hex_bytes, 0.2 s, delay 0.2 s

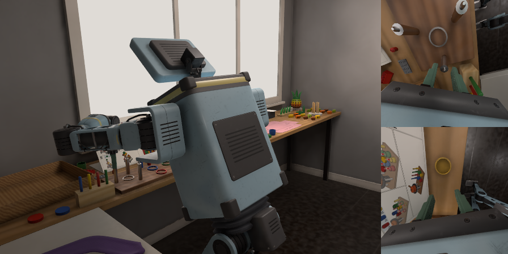R 38 497 1617, 0 100 -1, 84 0 -54, 49. L -388 470 1306, 0 100 0, 25 0 -97, 33. Base. Camera 584, -1 22 97, 100 4 0

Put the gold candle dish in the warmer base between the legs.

8CF84385A80180166272C6A289F76280180167DB2C800800800
